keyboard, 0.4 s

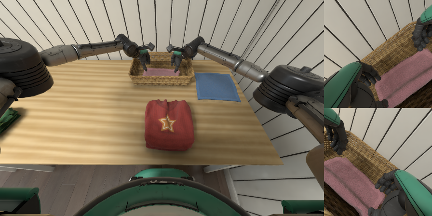R 77 404 590, -15 98 8, -18 -11 98, 45, tips 14 17 124, 21 77 125, 4 77 125, -13 77 122, -27 79 109. L -92 397 594, 14 99 9, -16 11 -98, 46, tips 15 -17 124, 21 -77 125, 4 -77 125, -12 -78 122, -28 -80 109. Base. Head 0 49. Camera 498, 0 82 57, 100 0 0

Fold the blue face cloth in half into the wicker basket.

R> d6 r20 w1 i1 z8 thumb 0 -3 0 index 0 3 0 middle 0 3 0 ring 0 3 0 little 0 3 0 L> d5 r20 s2 i1 z8 thumb 0 4 0 index 0 -4 0 middle 0 -4 0 ring 0 -4 0 little 0 -4 0
